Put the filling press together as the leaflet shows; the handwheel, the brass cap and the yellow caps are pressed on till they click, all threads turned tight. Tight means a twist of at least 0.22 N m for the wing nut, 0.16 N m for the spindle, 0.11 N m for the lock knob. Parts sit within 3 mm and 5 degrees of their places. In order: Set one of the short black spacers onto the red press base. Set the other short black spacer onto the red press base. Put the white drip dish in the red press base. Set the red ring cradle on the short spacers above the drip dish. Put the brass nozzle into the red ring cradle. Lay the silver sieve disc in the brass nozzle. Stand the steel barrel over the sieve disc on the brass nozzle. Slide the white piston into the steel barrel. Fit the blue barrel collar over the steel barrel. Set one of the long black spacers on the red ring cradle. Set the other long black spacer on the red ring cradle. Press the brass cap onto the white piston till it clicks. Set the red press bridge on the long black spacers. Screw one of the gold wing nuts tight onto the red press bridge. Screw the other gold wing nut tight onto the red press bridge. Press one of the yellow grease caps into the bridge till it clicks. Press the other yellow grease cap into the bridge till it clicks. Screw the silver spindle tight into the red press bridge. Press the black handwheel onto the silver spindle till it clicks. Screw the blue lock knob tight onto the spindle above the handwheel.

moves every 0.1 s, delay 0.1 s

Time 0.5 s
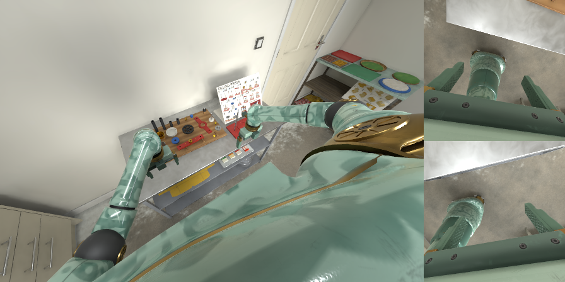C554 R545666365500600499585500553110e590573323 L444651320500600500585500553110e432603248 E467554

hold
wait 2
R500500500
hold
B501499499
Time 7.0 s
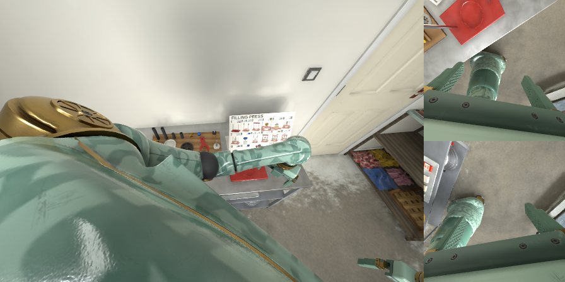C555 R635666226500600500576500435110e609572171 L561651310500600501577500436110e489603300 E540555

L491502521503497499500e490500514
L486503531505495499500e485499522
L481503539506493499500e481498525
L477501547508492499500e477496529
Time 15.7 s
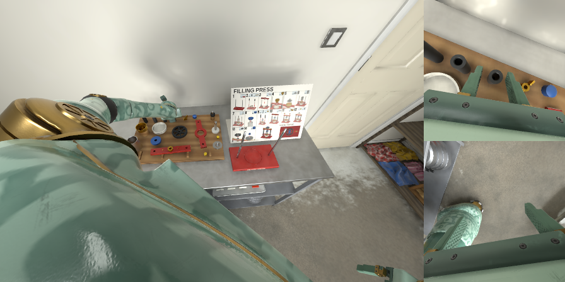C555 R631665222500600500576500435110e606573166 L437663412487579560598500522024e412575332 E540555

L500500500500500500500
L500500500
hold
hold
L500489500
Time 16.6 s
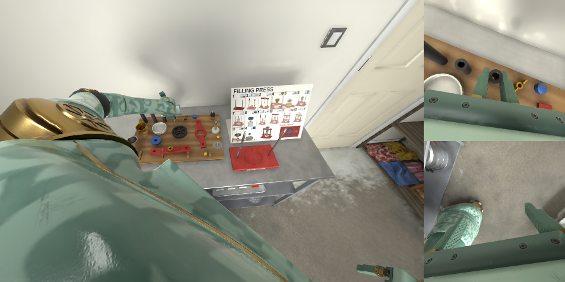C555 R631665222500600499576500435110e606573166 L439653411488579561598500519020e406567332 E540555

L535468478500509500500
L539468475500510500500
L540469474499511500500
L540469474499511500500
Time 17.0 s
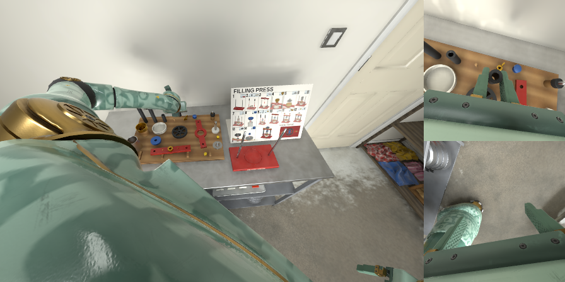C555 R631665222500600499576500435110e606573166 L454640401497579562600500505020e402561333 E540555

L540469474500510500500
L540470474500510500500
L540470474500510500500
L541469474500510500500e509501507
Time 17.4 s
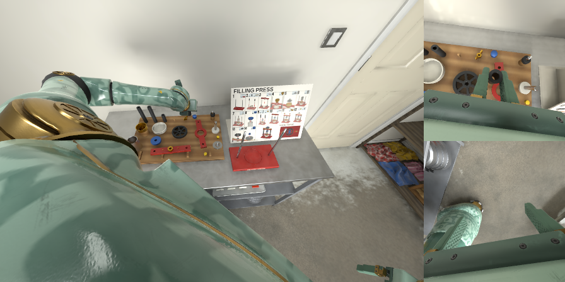C555 R631665222500600499576500435110e606573166 L471626389506579561599500489020e403559334 E540555

L541469474500510500500
L541471473499510500500
L541474472499510500500
L542477471500511500500
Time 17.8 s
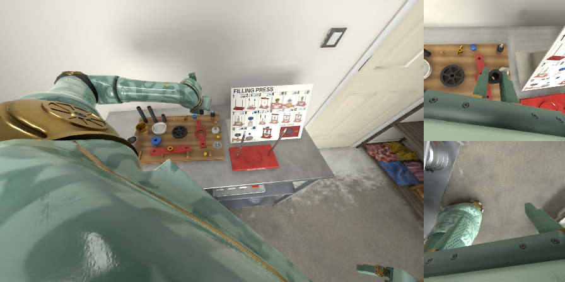C555 R631665222500600499576500435110e606573166 L492611375517579559596500472020e410563337 E540555

L544481470500511499500
L546485469500510499500
L547489469500510500500
L547492468500510500500
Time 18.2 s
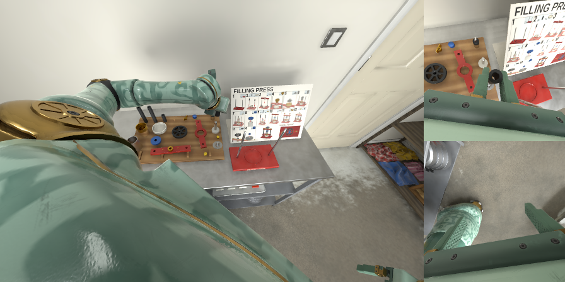C555 R631665222500600499576500435110e606573166 L509605363525579556591500459020e426572341 E540555

L546493468500510500500
L547494468500510500500
L547494468500510500500
L547494467500511499500e547506498
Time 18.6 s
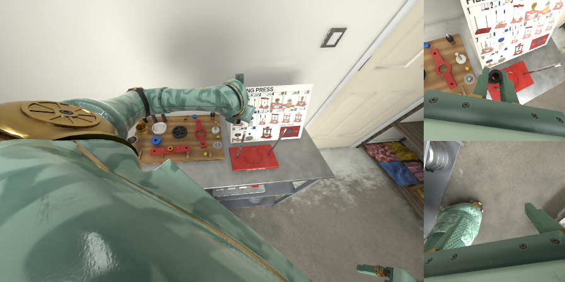C555 R631665222500600499576500435110e606573166 L529602349533579552584500446020e447579342 E540555

L546495467500511500500
L544496468499510500500
L540498471499510499500
L530503478500508499500
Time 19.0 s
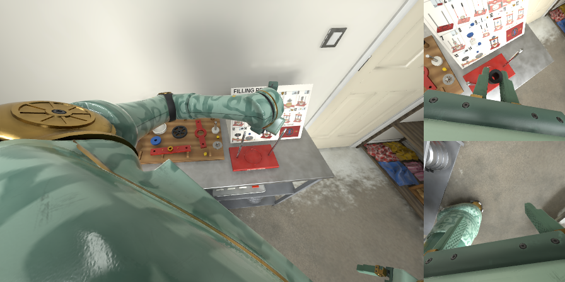C555 R631665222500600499576500435110e606573166 L549600335540579546575500434020e466580339 E540555

L518508487500506500500
L508506494
L501502499500501499500
L499500500
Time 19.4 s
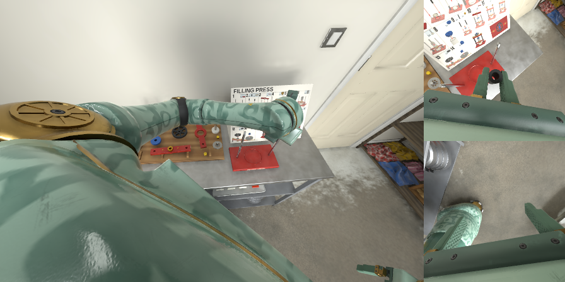C555 R631665222500600500576500435110e606573166 L556602330544579543570500428020e470582337 E540555

hold
hold
hold
L507500507
L515501515
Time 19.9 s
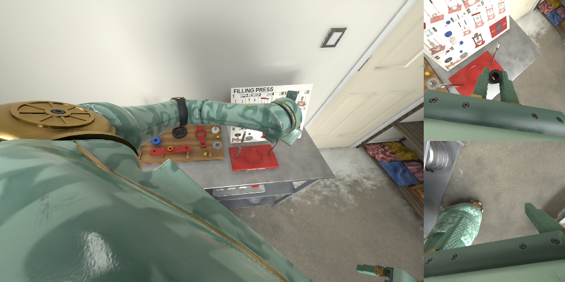C555 R631665222500600500576500435110e606573166 L557603330544579543570500428020e470581337 E540555

L523502522
L527503526
L528502527
L527502526
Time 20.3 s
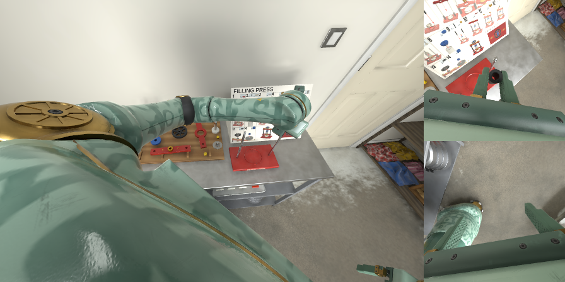C555 R631665222500600499576500435110e606573166 L569604342544579543570500428020e477579336 E540555

L522501521
L516501515
L508500508
hold
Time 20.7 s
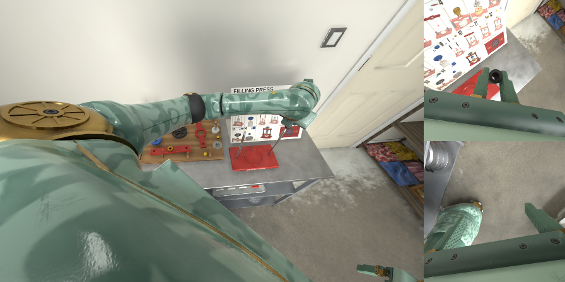C555 R631665222500600499576500435110e606573166 L576605348544579543570500428020e482576335 E540555

hold
hold
hold
L500502501
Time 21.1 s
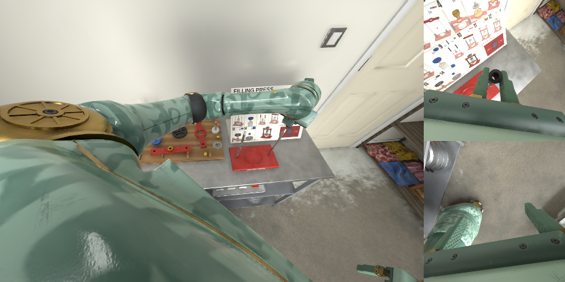C555 R631665222500600500576500435110e606573166 L576605348544579543570500428020e482576335 E540555

L499504502
L499504502
L499504501
L500505500
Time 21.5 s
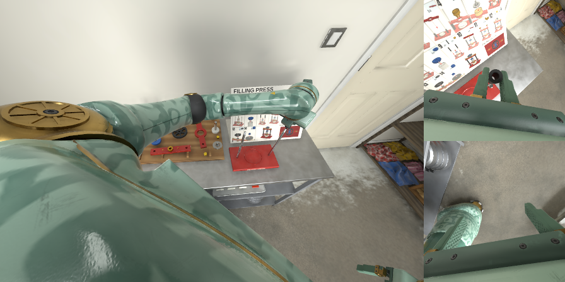C555 R631665222500600500576500435110e606573166 L576607349544579543570500428020e481577335 E540555

L500505500
L500504500
L499504500e500498501
L499505500
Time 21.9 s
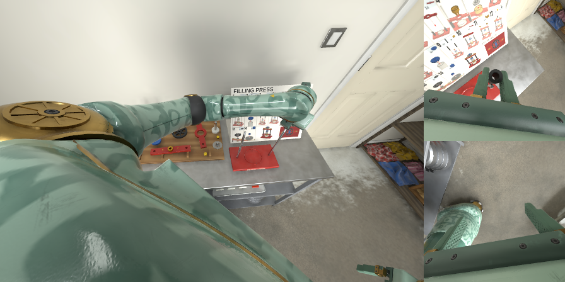C555 R631665222500600500576500435110e606573166 L576610349544579543570500428020e481577335 E540555

L500505500
L500505499
L500504499
L499505500
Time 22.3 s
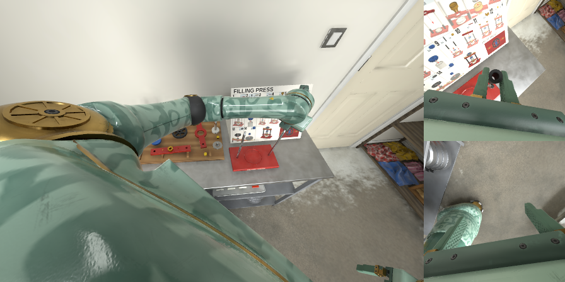C555 R631666222500600500576500435110e606573166 L576612349544579543570500428020e481578335 E540555

L499505500
L499505500
L500505500
L500505500
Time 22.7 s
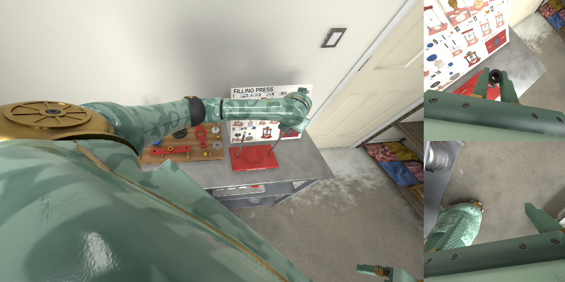C555 R631666222500600500576500435110e606573166 L576614349544579543570500428020e480579334 E540555

L499504499
L499504500
L500504500
L500502499
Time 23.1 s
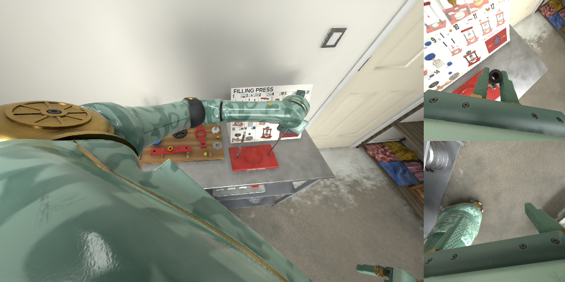C555 R631666222500600500576500435110e606573166 L576616349544579543570500428020e480580334 E540555

hold
L499500500
hold
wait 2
L500509500
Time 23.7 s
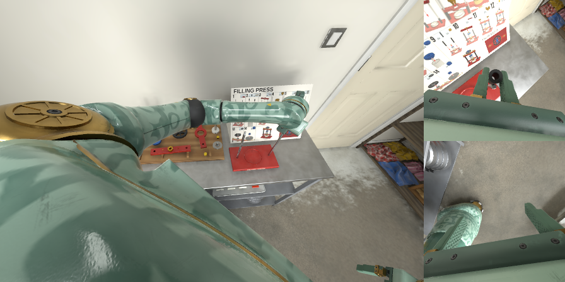C555 R631666222500600500576500435110e606573166 L576617349544579543570500428020e480580334 E540555

L500520500
L499530500
L499536500
L499539500
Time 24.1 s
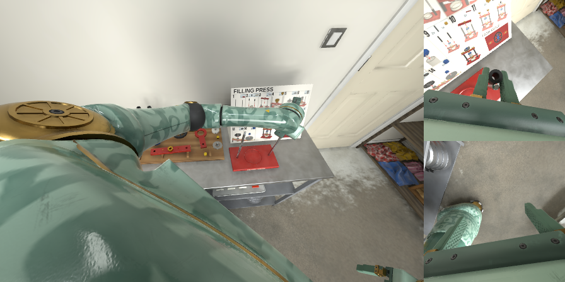C555 R631666222500600500576500435110e606573166 L576627349544579543570500428020e479584331 E540555

L499540500e502509492
L499539499e503508492
L497545500e504510489
L497561501e509514484
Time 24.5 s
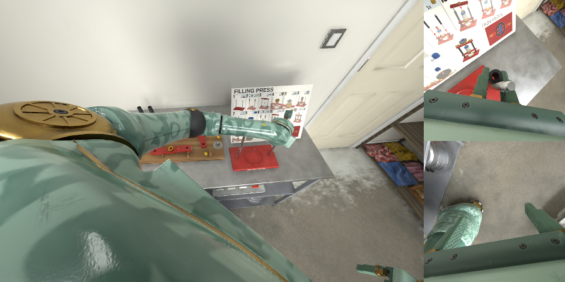C554 R632665222500600500576500435110e607574167 L578638350547576544570499428020e480587330 E540555

L504501504500500501500
hold
hold
hold
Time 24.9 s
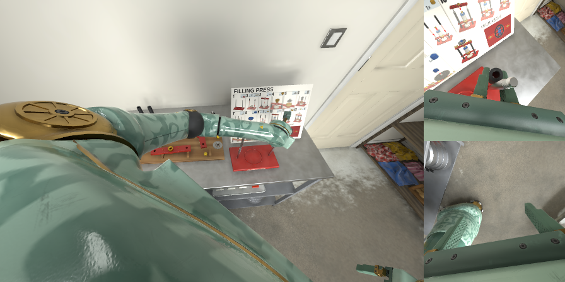C555 R632665222500600500576500435110e606573166 L577637350548575545569498428020e479587330 E540555

hold
L501502502
hold
L500502501
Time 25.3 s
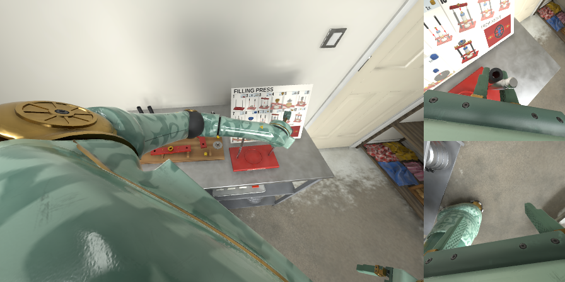C555 R632665222500600500576500435110e606573166 L577637350548575545569498428020e479587330 E540555

L499501501
L499500500
L499500500
L499499500
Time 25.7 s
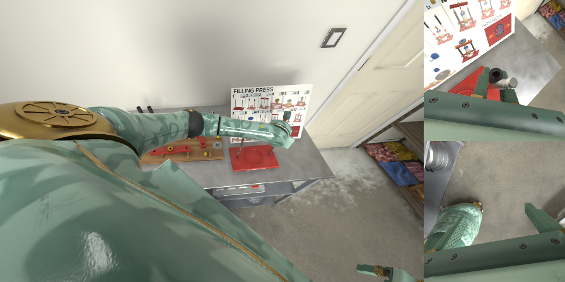C555 R631666222500600500576500435110e606573166 L576637349547576544569499428020e478587329 E540555

L499498500
L500496500
hold
hold
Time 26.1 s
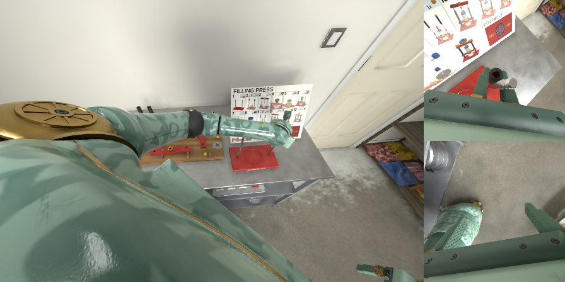C555 R631666222500600500576500435110e606573166 L576636349547577544569499428020e478587329 E540555

hold
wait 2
L498499500
hold
hold
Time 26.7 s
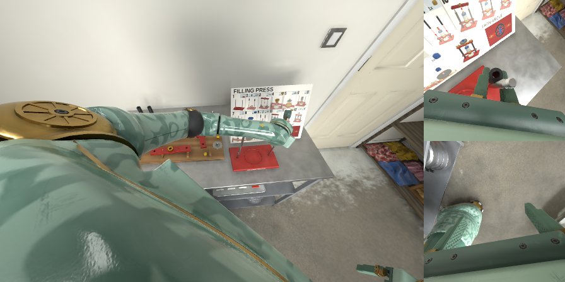C555 R631666222500600500576500435110e606573166 L576636349547576544569499428020e478587330 E540555

L500500500
hold
L500500500
L500502500
L499504500
L499505500
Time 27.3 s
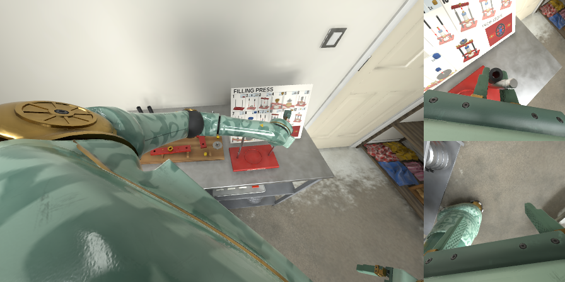C555 R631666222500600500576500435110e606573166 L576637349547576544570499428020e478587329 E540555

L499505500
L500507500
L500509500
L500500500
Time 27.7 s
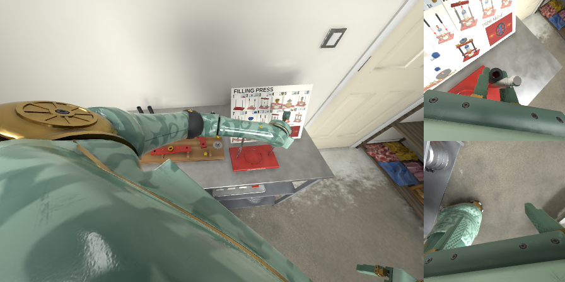C555 R632665222500600500576500435110e606574166 L576638350548575545569498428020e478588329 E540555

hold
hold
hold
hold
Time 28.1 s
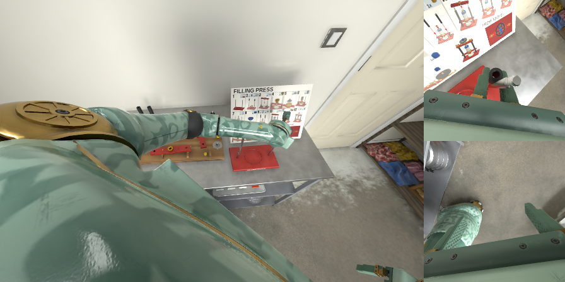C555 R631665222500600500576500435110e606573166 L576637349547576545570499428020e478588329 E540555

hold
L500499500
L500498500
L500498500
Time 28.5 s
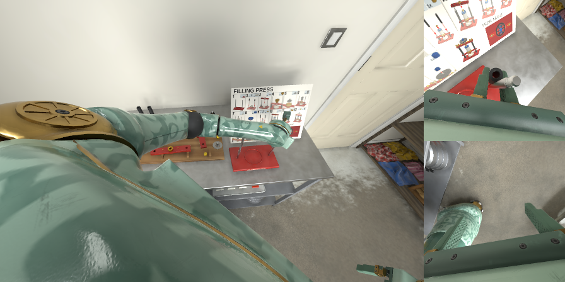C555 R631666222500600500576500435110e606573166 L576637349547577544570499428020e478587329 E540555

hold
L499499500
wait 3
L500502500
L499504500
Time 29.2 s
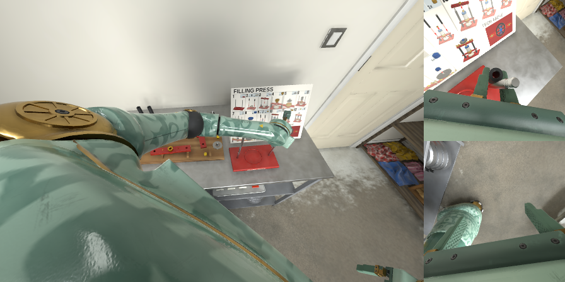C555 R631666222500600500576500435110e606573166 L576637349547577544570499428020e478587329 E540555

L499506500
L500500500
hold
hold
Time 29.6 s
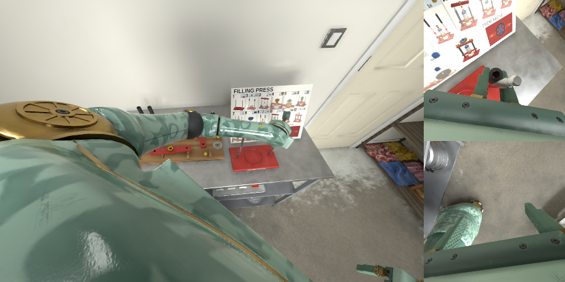C555 R631666222500600500576500435110e606573166 L576637349548576544569499428020e478588329 E540555

hold
hold
hold
hold
L500498500
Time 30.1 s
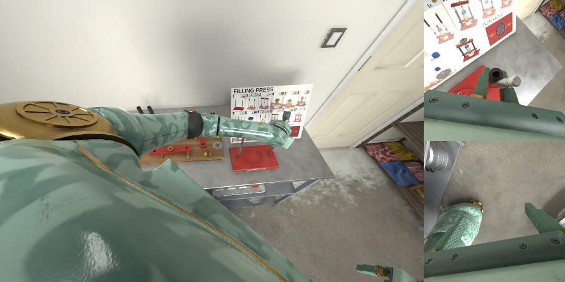C555 R631666222500600500576500435110e606573166 L576637349547576544569499428020e478588329 E540555

L500497500
hold
hold
hold
L499501500
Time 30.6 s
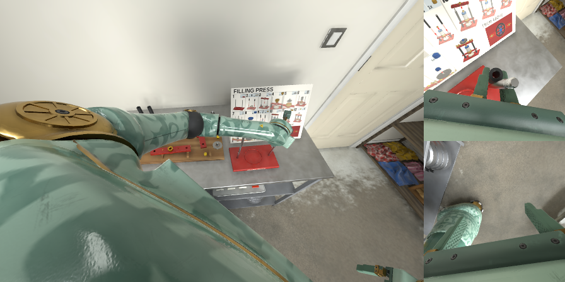C555 R631666222500600500576500435110e606573166 L576637349547576544569499428020e478587329 E540555

L499503500
L500505500
L500506500
L499508500
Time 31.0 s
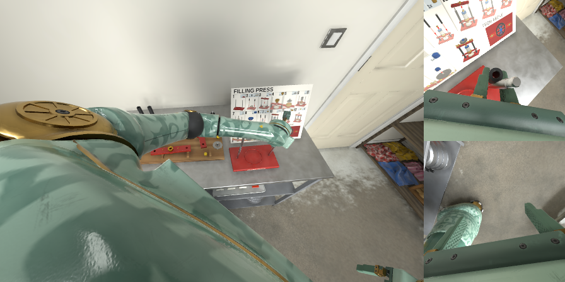C555 R632665222500600500576500435110e606574166 L576637350548576544569499428020e478588329 E540555

L500500501
hold
hold
hold
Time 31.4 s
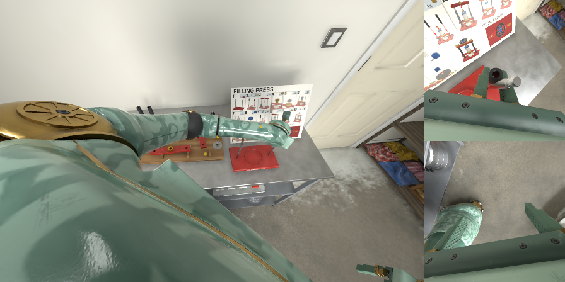C555 R631666222500600500576500435110e606573166 L576637349548576544569499428020e478588329 E540555

hold
hold
L500495500
L499489500
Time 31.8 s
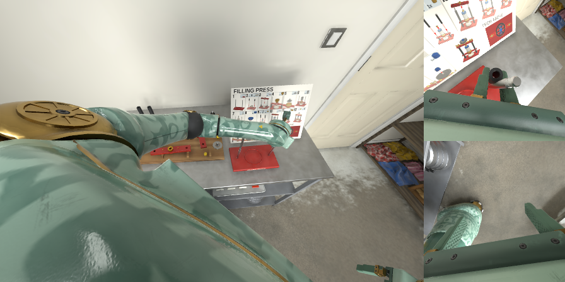C555 R631666222500600500576500435110e606573166 L576637349547576544570499428020e478588329 E540555

L500481500
L500475500
L500471500
L500468500
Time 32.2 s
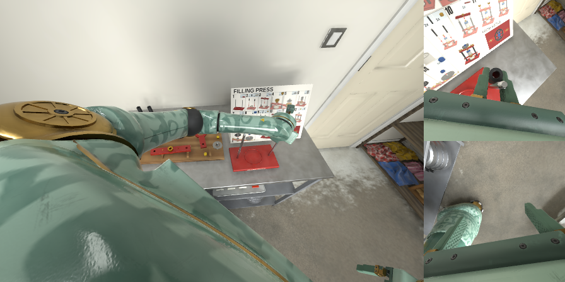C555 R631666222500600500576500435110e606573166 L576625350547576544569499428020e478585331 E540555

L500465500e502487508
L500465499e503486508
L500466499499500500500
L500467500499500501500
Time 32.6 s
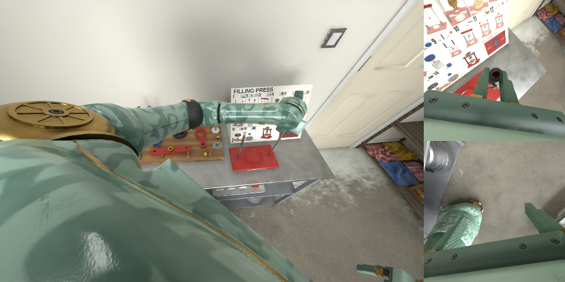C555 R631666222500600500576500435110e606574166 L576612349547577544569498428020e479580334 E540555

L499471499499500502500
L498476496498500503500
L496487493
L495496492
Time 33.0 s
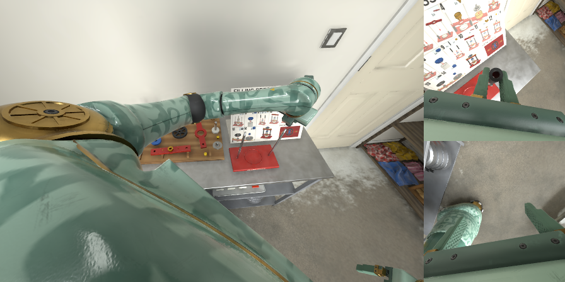C555 R631666222500600500576500435110e606574166 L575602348545579542569499428020e481576336 E540555

L496500495
L498500498
hold
hold
hold
